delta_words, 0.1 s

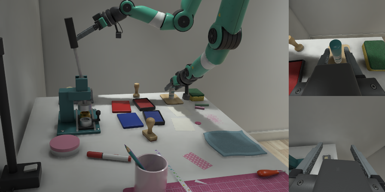R -272 209 1225, -84 54 -4, -4 0 100, 80. L 149 435 1264, -25 58 78, 95 0 30, 40. Base. Camera 491, 2 35 93, 100 -5 0

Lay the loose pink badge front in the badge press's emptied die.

L right 5 up 6 near 16
